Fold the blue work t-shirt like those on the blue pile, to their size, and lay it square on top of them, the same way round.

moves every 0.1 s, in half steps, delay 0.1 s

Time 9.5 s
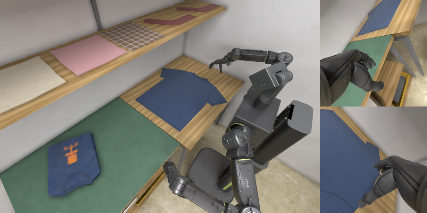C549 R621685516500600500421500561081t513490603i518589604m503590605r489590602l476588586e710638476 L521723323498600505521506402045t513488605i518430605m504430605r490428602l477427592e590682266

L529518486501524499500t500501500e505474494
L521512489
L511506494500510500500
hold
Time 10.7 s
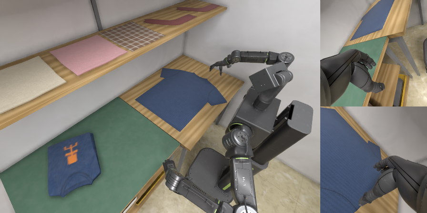C549 R622690514500600500420500560081t513493604i518587605m503588605r490588602l476586587e711637475 L520726329500600504513504401048t513491605i518430605m504431605r490430602l476429592e584676265

R518550481500496500500t500505501 L459496604500478500500e415486522
R517554478500496500500t500512503i500496501m500498501r500497500l500498501 L468496612500476500500
R520556475500494500500t500501500i500501499m500499500r500498500l500499501 L478496618499476501500
R523558472t500508501i500499500m500496500r500497500l500498501 L490498624500474503500
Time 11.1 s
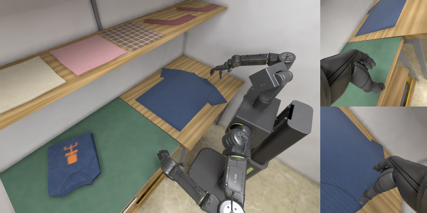C549 R625698511500600500419500558071t513499606i517580607m503586606r490585602l476585587e712636473 L513726345501600503524503403048t513491605i518430605m504431605r490430602l476429592e570673268

R526560472500494500500t500496499i500505499m500499500l500502499 L503500630501474501500
R527560471500494500500t500499499i500503499m500496500r500497500l500498501 L514502632501474501500
R530562468500494500500i500504498l500499500 L527504633501472501500
R531562466500494500500t500501499i500501499m500496500r500497500 L537506632500472500500
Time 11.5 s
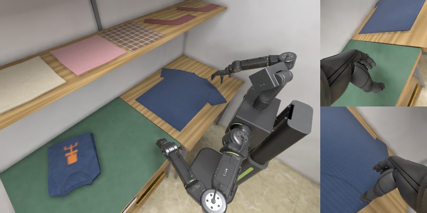C549 R629707507500600500417500556071t513498605i517581607m503582606r490582602l476584588e713635471 L512727365500600502538502407048t513491605i518430605m504431605r490430602l476429592e554668276

R532562462500494500500i500502499l500499500 L548510628500472500500
R534562460500494500500t500502500i500503499m500497500r500497500l500497502 L553512625500472500500
R537562460t500503501i500506499m500499500 L562514619501474501500e403480626
R538560459499494499500t500515501i500499500m500496500r500498500l501497502 L566516612501474501500e412488637
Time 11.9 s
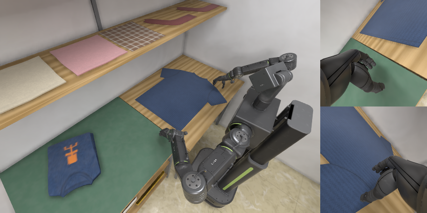C549 R634717502500600501415499553066t513500605i517579607m503579606r490579602l476582589e714635470 L518729385500600500551500414048t513491605i518430605m504431605r490430602l476429592e537664290

R539558460t500502500i500503499m500498500r500498500 L569520602501474501500e424496639
R538556459500494500500t500500499i500495499m500497500r500497500l500497501e511516491 L570522592501474501500e439506640
R537554460500494500500t500499500i500501500e521528486 L569524582501476499500
R535552462t501514499i500494501m500494499r500498500l500498501 L565524571501478499500
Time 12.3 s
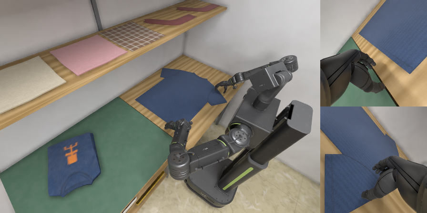C549 R640727496500600501414500551060t513505605i517579606m503576606r490577602l477578591e717638468 L528732401500600500563500422048t513491605i518430605m504431605r490430602l476429592e524663311

R532548465500496500500t500500499i500500499m500499500 L561524561500480500500
R531544466500496500500t500497499i500496498m500499500r500498500l500498501 L557524550500480500500
R527538468i501497498 L551524542500482500500
R524532473499496499500 L544524532500486500500
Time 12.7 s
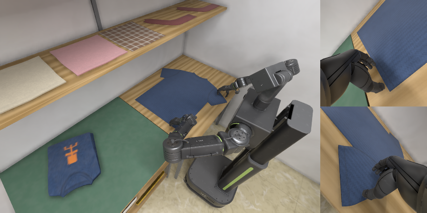C549 R645735491499600501413499549055t513507604i517576605m503574605r490575602l477576591e721643465 L538736411500600500571500430048t513491605i518430605m504431605r490430602l476429592e519666330

R516522480 L531516520500490500500
hold
R504504493
hold
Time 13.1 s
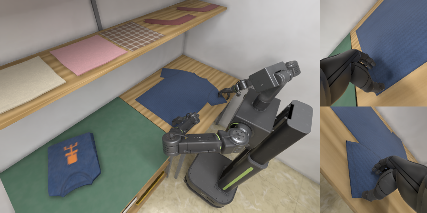C549 R647738488500600500412500547056t513505604i518573605m503574605r490574602l477575592e722645464 L542738414500600499575499434048t513491605i518430605m504431605r490430602l476429592e518670339

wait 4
L500500497
hold
R500496497
hold
hold
hold
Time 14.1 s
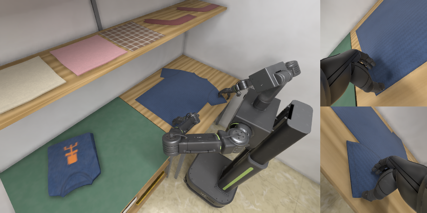C549 R647738488500600500412500547056t513505604i518573605m503574605r490574602l477575592e722645464 L542739414500600499575499434048t513491605i518430605m504431605r490430602l476429592e518670340

hold
R494504495 L497502497
R487506493 L494504497
R480510492501500501500 L494508497
R478510491 L494508497501500501500
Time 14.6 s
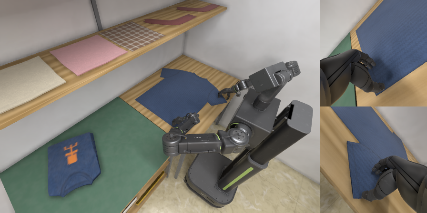C549 R647738488500600500412500547056t513505604i518573605m503574605r490574602l477575592e722646464 L542739414500600499575499434048t513491605i518430605m504431605r490430602l476429592e518671339

R483508492
hold
hold
hold
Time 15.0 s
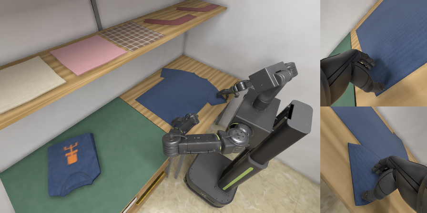C549 R644740487500600500412500547056t513505604i518573605m503574605r490574602l477575592e722650466 L541740414500600500575500434048t513491605i518430605m504431605r490430602l476429592e518671339

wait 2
R500500497500502500500 L499502499
R500502497
R500504497 L500504497
R501506499 L501506499
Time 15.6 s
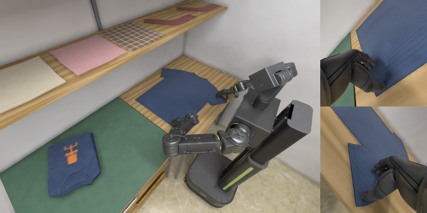C549 R644740487500600500412500548056t513505604i518573605m503574605r490574602l477575592e722650466 L541740414500600500575500434048t513491605i518430605m504431605r490430602l476429592e518671339

R501506499 L501506499
R501506499 L501506499
L500506497
R500504497 L500506497
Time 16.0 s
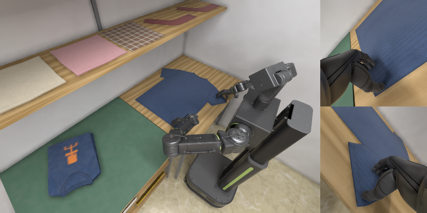C549 R644741487500600500412500548056t513505604i518573605m503574605r490574602l477575592e722651466 L541741414500600500575500434048t513491605i518430605m504431605r490430602l476429592e518672339

R500504497 L500506497
L500506497
R501504499
Ri499500500
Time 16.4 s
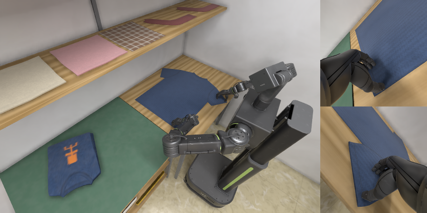C549 R644742487499600501412499548056t513505604i518573605m503574605r490574602l477575592e722651466 L541742414499600500575501434048t513491605i518430605m504431605r490430602l476429592e518672339

hold
L501506499
Lt499500500
hold
Rt500503500i500497500m500497500r500497500l500498500 Lt500498500i500502500m500502501r500502500l500502500
R497504500t500507500i500496500m500498500r500494500l500494500 L499506499t500491499i500505500m500502500r500506500l500506500
R496502502500500500500t501518499i500490500m500495500r500494500 L497504500t501480497i500510499m500505499
R493502502t502533493i500483498m500491499r500495500l500496500 L496504502t503467491i500518497m500510498r500505500l500504500
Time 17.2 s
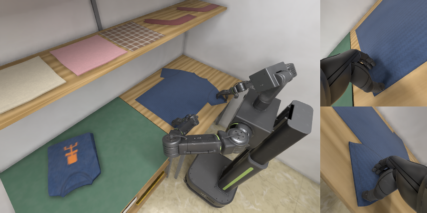C549 R644742487499600501412499548054t513506604i517572605m503573605r490571602l477572592e722652466 L541742414499600500575501434046t513489604i517431605m503431605r490432602l477431592e519673339

R493504502501500501500t504542485i500476495m500486498r500496500l500497500 L496504502t504464486i500523495m500513498r500505500l500504500
R493504502t504532487i500479495m500486498r500493500l500493500 L496504502t502478491m500511499r500507500l500506500
R496502502t502514494i500487497m500490499r500492500l500493500 L496502502t500493498i500509498r500507500l500507500
R496500502t500499501i500495499m500497500r500495500 L496502502t499502502i499504499m500502500r500503500l500504500
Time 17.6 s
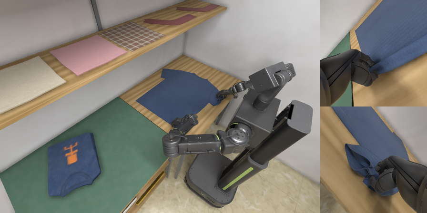C549 R642742487499600501412499548002t515543596i517554603m503560603r490565602l477566592e722653467 L540742415499600500575501434001t515458597i518447603m503443603r490439602l476437592e518673339

R494500503t498486506i500501501m500502501l500499500 L494502503t498513505i500499501m500498501l501501500
R493502505t498477508i500506502m500504502r500501500 L494504503t497520507i500495502m500496502r500498500l501498500
R493502502t498479507i500506502m500502502r500499500l500499500 L494504503t498518506i500496502m500498502r499500500l501500500
R493502502t499487504i500506503m500501503 L494504503t499514504i500495502r500501500l500501500
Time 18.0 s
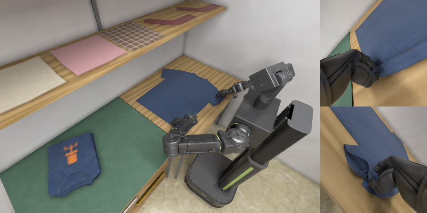C549 R641742488499600501412498548011t513532601i518553603m503557603r490560602l476562592e721653468 L539742416499600500575500434010t514469601i518447604m503445604r490442602l477441592e518673339

R493504502t499496502i500502502m500500502r500497500l500497500 L494506503t500504502i500498502m500500502r500503500l500503500
R494506503t500502500i500500501m500501500r500494500l500494500 L494506503t500496499i500500501m500499500r500506500l500506500
R493506505t501514496i500494498m500497499r500494500l500494500 L494506503t501483495i500506498m500503499
R493504505t503526490i500488495m500493497r500495500l501495500 L493506505t503471488i500513495m500507497r500505500l500505500
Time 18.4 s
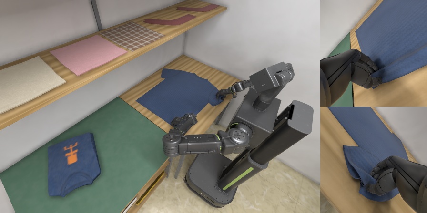C549 R640742488499600501412498548021t512523604i517556606m503557605r490557602l476559592e721653469 L539742416499600500575501434019t513477605i517446605m504445605r490445602l477443592e518672340

R492504506t505533483i499483493m500490497 L493504505t504467483i499517493m500509497
R494500503t504527484i499484494m500492497 L494502503t504473483i499516493m500508497
R494500503t504524485i499484494m500494498r500499500l500498500 L496502502t504473483i499516493m500507498r500501500l500501500
R493502502t505524484i500483493m500494498r500498500l500498500 L496504502t505473482i501518492m501508497r500502500l500502500
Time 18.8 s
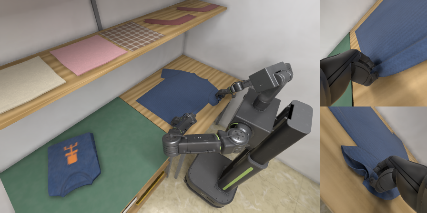C549 R639742489499600501412498548000t513540599i517551603m503550602r490552602l477554592e720654470 L538742417500600500575500434000t513462601i516450603m503449603r489450602l477448592e518672340

R492502503t506525483i500481492r500497500l500497500 L494504503t506473482
Rm501493498 Lt506473482m501509497r500502500l500502500
Rt506525483i501480492r500498500l500498500 Li503519493r500502500
R499504501m501493498l500498500 Lt506472481i503519492l500501500
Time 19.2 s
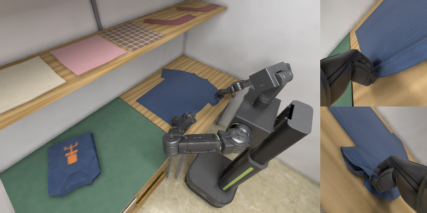C549 R638742489499600501412498548000t511541600i514552604m503549603r490549602l477551592e719655471 L537742418499600500575500434000t512461600i514450603m504450603r489451602l477450592e518672340

Rt506526482i502479491m501492497r500498500 L499506499i501520491m500509496r500502500l500501500
Lt504471480i498520491m500510496r500502500l500502500
Rt506527482l500499500 L501506499i497520491
R500504497 L501504499
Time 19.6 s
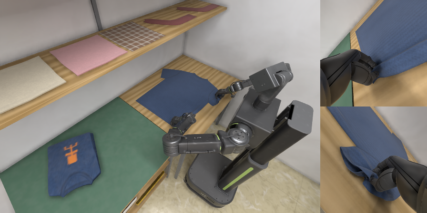C549 R638742490499600502412498548000t513541600i516551604m504549603r490548602l477549592e719655471 L537742418499600500575501434000t514462601i519450604m504450604r489452603l477451592e518672340

Li500521491
Ri500478491 Lt505470480r500502499
Rm500491496r500499500 Lm500510496l500501500
Rl500499500 Li500521490
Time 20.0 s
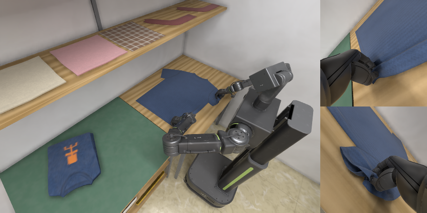C549 R638742490498600502412498548000t513541600i517552605m504549604r490547602l477549592e719655471 L537742418499600500575501434000t513462601i516450605m504451604r489453602l477452592e518672340

Rt506527481 Li501522490m500511495
Ri500477490 Lt506469479m501511495r500502500
Rm500491496
Ll500501500
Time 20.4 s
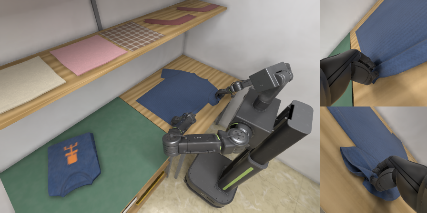C549 R638742490498600502412498548000t513541600i517551605m504549604r490546602l477548592e719655471 L537742418499600500575501434000t513462602i517450605m503451605r489454602l477453592e518672340

Rr500499500 Li500523489
R499500499499500499500t506528481l500499500 L499506499499500499500
R497490500497502497500t506528480m501491496 L499502499496500496500
R493478505496504496500 L497500500494500492500
R489462509494506495500t506528480i499476489m501490496 L496496502493500490500
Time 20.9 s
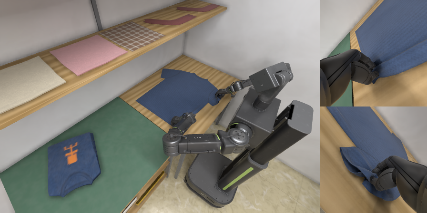C549 R638742490499600501412498548000t513542600i517551605m503548604r490545602l477547592e719654471 L537742418500600500575500434000t513462602i517450605m504451605r489454603l477454592e518672340

R486452512494506495500 L494492500491500489500
R481446515494506495500r500499500 L494490500488500489500
R477444519494508492500m500490495l500499500 L494486503488500486500
R473440524494508492500 L493484505488502486500t505469478
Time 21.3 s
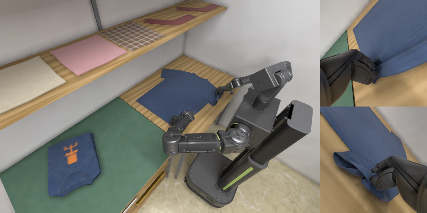C549 R636735492502600498414503551000t514543600i519551605m504548604r490545602l477547592e718651471 L536741418505600495575493434000t513461602i517450605m504451605r489455603l477454592e518670341

R466440528493510490500 L492484506487500485500
R460438534491510492500m500490495 L490484507487500485500
R454440539491510492500 L489484509485500484500
R448442545491510492500 L489484509485500484500
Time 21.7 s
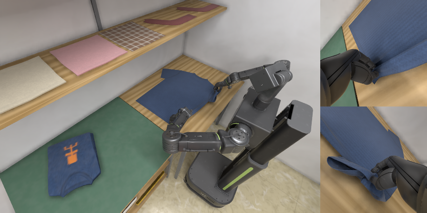C549 R631726496507600494417509555000t513543600i519551605m503548604r490544602l477546592e716650474 L535739419513598488574482435000t513461602i517450605m504451605r489455603l477454592e518668342

R443448551493510490500 L488486510485500484500e501480523
R437454554491510489500 L486486512485500484500
R432460557491512489500 L485486513484500482500
R428468561490512491500 L485490513484500482500
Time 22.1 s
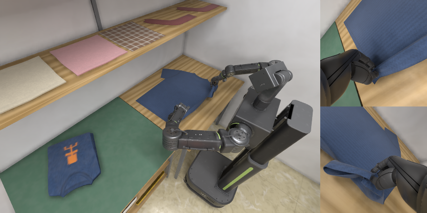C549 R623718504511599488421516559000t513544600i519551605m503547604r490544602l477546592e709656482 L534737421522596480572470437000t513461602i517450605m504451605r489455603l477454592e518665345

R426476563490512491500 L482490513484500482500
R425488564491512489500 L484494515484500482500
R425498564493512490500 L485496513485500481500
R428508564493512490500e394544544 L485498513485500481500e503496535
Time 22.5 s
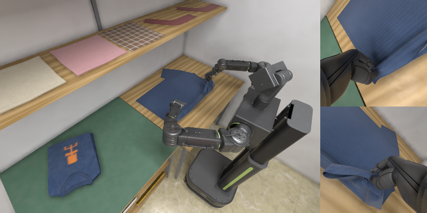C549 R611714513516597481426524563000t513544600i519551605m503547604r490544602l477546592e696666491 L531735423531591472568458440000t513461602i517450605m504451605r489455603l477454592e518664349

R430518561493512490500e394528538 L485500511484500482500e504492537
R433526558494512489500e398518531 L486502512484500482500e507492542
R437534554494512489500e399506527 L486504512484500482500e506494544
R443540551494512489500e405498521 L488506510485500484500e507498542
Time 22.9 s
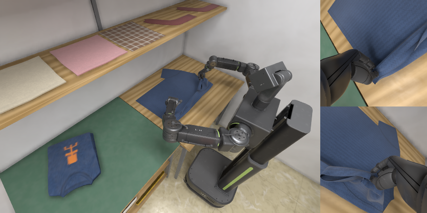C549 R600716523520595475432532566000t513544600i520551605m503547604r490544602l477546592e680672498 L529735425540584464563446444000t513461602i517450605m504451605r489455603l477454592e519663355

R450546546495510490500e412492516 L489508509485500484500e510500542
R456550541495510490500e417496511 L489508506487500485500e510504539
R461554537497510492500e421498506 L492510506487500485500e509506541
R467554533497510492500 L493510505488500486500e512506541
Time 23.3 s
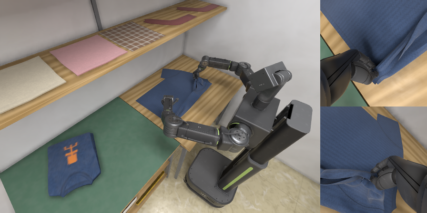C549 R591723530524592469438539568000t513544600i520551605m503547604r490544602l477546592e666671500 L527736426548577457557436449000t513461602i517450605m504451605r489455603l477454592e521663361

R473554527495510493500 L494512503488502486500e513508539
R480552522495508493500 L496512502490502488500e513506536
R485550516497508494500 L497510503490500488500r501502500e514506532
R488546510497506494500 L499510501491500489500e513510531
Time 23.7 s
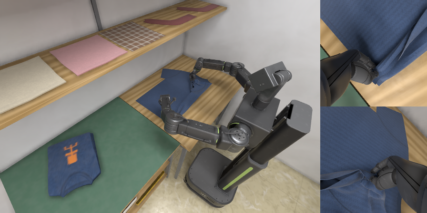C549 R586731535527590464443545569000t513544600i520551605m503547604r490544602l477546592e655673500 L526738427554570452552428454000t513461602i517450605m504451605r489455603l477454592e522663366

R492540506498506496500 L500508500493500490500e511510529
R494526503498504496500 L499504499e508506518
Lr500501499
hold
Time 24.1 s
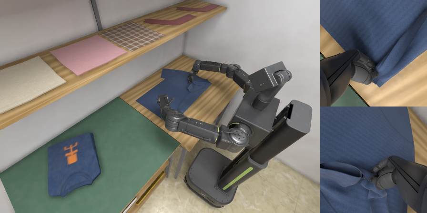C549 R584738537528588462447547570000t513544600i520551605m503547604r490544602l477546592e649676499 L526739428557564449548423457000t514461602i517449605m504451605r490455603l477454592e524664370

hold
hold
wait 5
R499496499 L496500502
R496496502 L489498506499500499500e509502519
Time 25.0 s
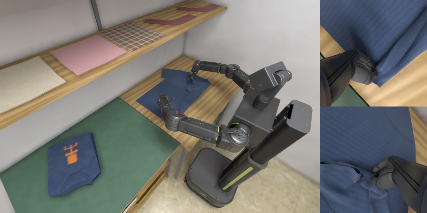C549 R584739537528588462447548570000t513544600i520551605m503547604r490544602l477546592e648676499 L526739428558564449547423457000t514461602i517449605m504451605r490455602l477454592e524664370

R494494503501500501500 L484498512e514500529
R492494506 L479496516497498500500m500512495e517502537
R492492506 L478496518497500500500e519510539
R490492507503502500500 L478494518e518512536
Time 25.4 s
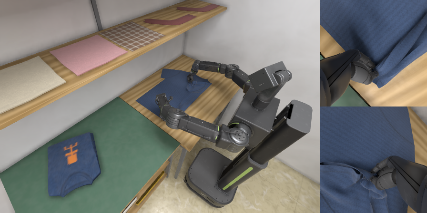C549 R583738538528588462447547570000t513544600i520551605m503547604r490544602l477546592e647676499 L523739430558563449547422458000t513461602i516449605m503451605r490455602l477454592e525664374

R492492506 L479496516499500499500t505469478l500501500
R493494505 L482496513i500525488
R496494502
L494498503
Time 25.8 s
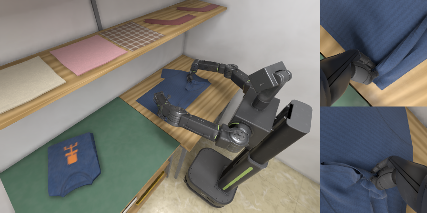C549 R582738539528588462448547571000t513544600i520551605m503547604r490544602l477546592e645675499 L520738433559562448546421459000t513461602i517449605m502451605r490455602l477455592e528665378

L499498499500500500500r500502500
Lm502512494
hold
R500498497
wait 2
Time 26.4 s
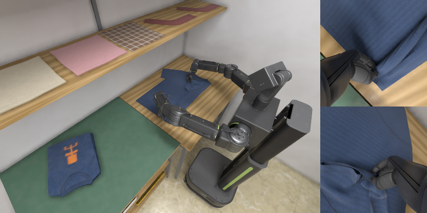C549 R582737540528588463448547571000t513544600i520551605m503547604r490544602l477546592e645675499 L519738433559562448546421459000t514461602i517449605m503451605r489456603l477455592e529666379

hold
R500496497501498501500t504521486i497479491m501492496l500501500 L500496497503500503500t504473483i499522490m501510495r500499500l500499500
Rt501504498i498489496m501499499r499505500l500505500 L500494497t501490495i500511496m500503498r500495500l500494500
R500496497503498503500t500489504i498497499m501502501r500506500 L500494497504500504500t499506502i500503500m500500499r500494499
R500496497t500479505i499504500m501508501r500508500l500508500 L500494497504500504500t498516503i499495500m500494500r500493499l500490500
R500496497503500503500t500482505i499500500m500504501r500503500l500504500 L501494499504500504500t498512503i500499500m500498500r500496500l500496500
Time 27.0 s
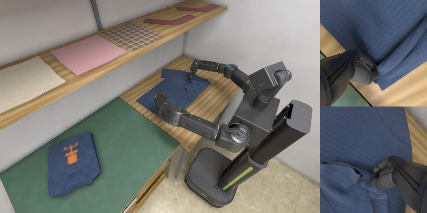C549 R582737540528589463447546571000t513542600i519551606m503548605r489548602l477549592e645675499 L519738433558563448547422458000t514463602i518449606m503450605r489452603l477451592e528665379

Rt500483502i500506500m500507500r500507500l500507500 L501494499504500504500t498515501i500493499m500493500r500492500l500493500
R499496499503500503500t500496500i500501500m500501500r500502500l500503500 L499494499506500505500t500503500i500499500m500499500r500497500l500498500
R493496505507500504500t500496500i500505500m500505500r500506500l500506500 L494494503509500508500t500505500i500495500m500495500r500494500l500494500
R485496511510500507500t500501500i500502500m500501500r500502500l500502500 L486496509512500514500t500501500i500498500m500498500r500497500l500497500
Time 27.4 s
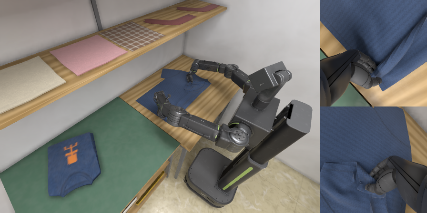C549 R581737540526590464446544572021t513522605i518554605m503555605r490555602l477556592e646675499 L519737434556566450549425456020t512478605i518445605m503445605r489445602l477444592e527664377

R481496515513500509500t500498500i500504500m500504500r500504500l500504500 L484496512515498516500t500503500i500496500m500496500r500496500l500496500
R478496518515500511500t500499500i500502500m500501500r500502500l500502500 L481496515518498519500t500501500i500498500m500498500r500498500
R478496518515500511500t500497500i500503500m500503500r500503500l500503500 L479496516518500519500t500502500i500498500m500498500r500498500l500498500
R478496518515500511500t500498500i500501500m500501500 L479496516518500519500i500498500m500498500r500498500l500498500
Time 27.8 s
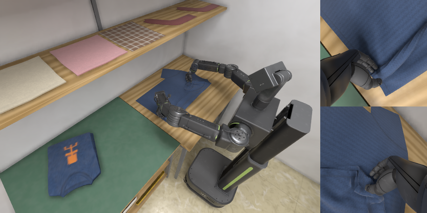C549 R579737542523592470444538574025t513521605i518558605m503558605r490558602l476560592e645675499 L517737436551573455555432452025t512480605i518442605m503442605r489441602l476440592e526662375

R478496518515500511500i500501500m500502500 L479496516518500519500m500499500e498486496
R478496518515500511500t500498500i500501500r500501500l500501500 L479496516518500519500t500502500m500499500e498486496
R478496518516500512500r500501500 L479494516518500519500e498486496
R478494518516500512500i500502500m500502500r500502500l500502500 L479494516519500520500t500503500i500498500m500498500r500498500l500498500e497488494
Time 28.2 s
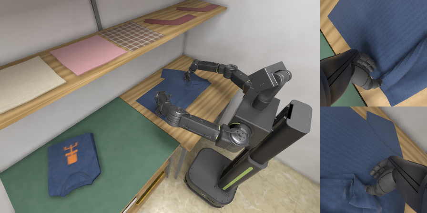C549 R575737546517596477442529576028t513519605i518559605m503560605r490560602l476562592e644676498 L513737439543582462562443446028t512481605i518440605m503440605r489439602l476438592e526659374

R478486518516500512500t500497500i500503500m500503500r500503500l501503500 L479484516522500523500m500498500l500497500e495478487
R479476516519500512500t500498500i500502500m500502500r500502500l501502500 L478474518527500527500i500498500m500498500r500498500
R479466516519500512500t500495500i500504500m500504500r500504500l500504500 L477466519528500531500t501503500i500497500m500497500r500497500l501497500
R481462515519500512500t500498500i500502500m500501500r500501500l500502500 L478462518530500533500i500498500r500498500e490478472
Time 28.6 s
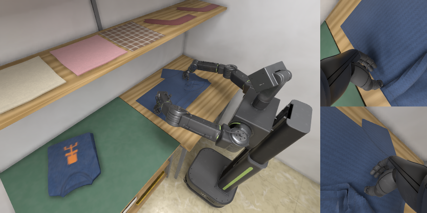C549 R571735549511598485441519578033t513517605i518562605m503562605r489563602l477564592e643676498 L509735442532590471568457441033t512483605i518438605m503438605r489437602l476436592e525656372

R484460512516500512500t500496500i500504500m500504500r500504500l500504500 L482460516528500529500t500503500i500497500m500497500r500497500l500497500
R489460509513500509500t500499500i500501500m500501500r500502500l500501500 L486460512525500526500t500502500
R490460505510500509500t500496500i500504500m500505500r500505500l500504500 L492460509522500523500t500502500i500498500m500498500r500498500l500498500
R493460502509500508500t500498500i500502500m500502500r500502500l500501500 L492460506521500522500t500502500i500498500m500498500r500498500l500498500
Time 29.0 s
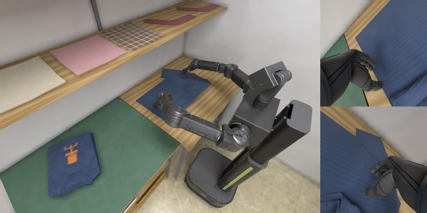C549 R568730552505600494440508580040t512513605i518566605m503566605r489566602l477568592e645674499 L505730446516598485573478436039t513486605i518435605m503435605r489434602l477432592e524651367

R494460503509500508500t500495500i500505500m500504500r500504500l500504500 L495462506521500522500t500502500i500498500m500498500r500498500
R494462503509500505500m500503500 L493464505519500520500e492498476
R496472502 L494474503516500515500
hold
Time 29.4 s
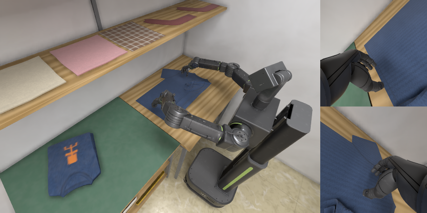C549 R567724553501600498440502580048t512509605i518570605m503569605r489570602l477572592e647673499 L503724447504600496575494434043t513488605i518433605m503433605r489432602l477431592e523648364

R500492497501500501500 L499492499
hold
hold
hold
